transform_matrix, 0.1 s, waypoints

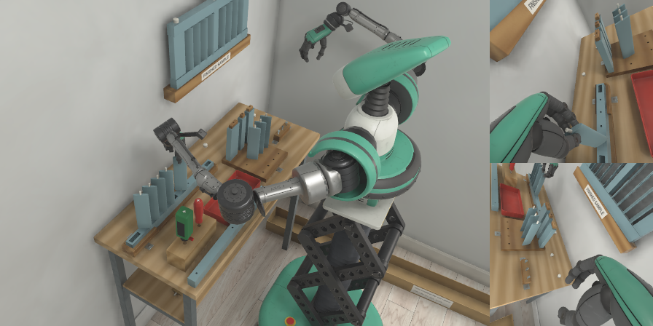R 398 -480 318, 0 0 -100, 70 72 0, 37, tips 14 21 124, 24 73 125, 6 74 126, -10 40 66, -22 39 60. L 563 222 207, -5 2 -100, -50 86 4, 5, tips 15 -38 124, 22 -58 124, 4 -57 123, -10 -40 67, -22 -39 60. Base. Camera -171 1174 1291, 33 -66 -68, -86 -50 6
right matrix: -0.716 0.698 0.003 0.398 0.698 0.716 -0.004 -0.480 -0.005 0.000 -1.000 0.318; gripper: 0.037; thumb: 0.014 0.021 0.124; index: 0.024 0.073 0.125; middle: 0.006 0.074 0.126; ring: -0.010 0.040 0.066; little: -0.022 0.039 0.060
left matrix: -0.863 -0.502 -0.048 0.563 -0.504 0.864 0.019 0.222 0.032 0.040 -0.999 0.207; gripper: 0.005; thumb: 0.015 -0.038 0.124; index: 0.022 -0.058 0.124; middle: 0.004 -0.057 0.123; ring: -0.010 -0.040 0.067; little: -0.022 -0.039 0.060
base: 0.000 0.000 0.000

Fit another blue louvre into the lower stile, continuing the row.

right matrix: -0.718 0.696 0.003 0.398 0.696 0.718 -0.004 -0.480 -0.005 0.000 -1.000 0.319; gripper: 0.038; little: -0.021 0.039 0.060
left matrix: -0.856 -0.514 -0.048 0.564 -0.516 0.857 0.018 0.222 0.032 0.040 -0.999 0.201; gripper: 0.000; thumb: 0.016 -0.045 0.122; index: 0.022 -0.054 0.123; middle: 0.004 -0.054 0.121; little: -0.021 -0.039 0.060
base: 0.000 0.000 0.001
